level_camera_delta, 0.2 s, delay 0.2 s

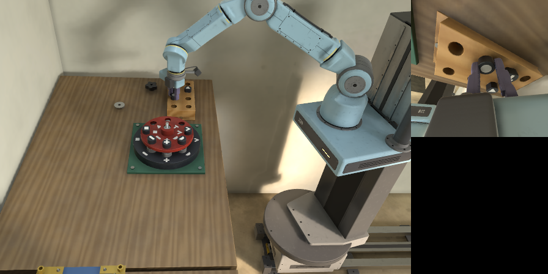R -57 828 1196, 1 100 0, -70 0 72, 25. Camera 880, 5 65 76, 100 -7 0

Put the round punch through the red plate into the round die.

R500497500500500500475
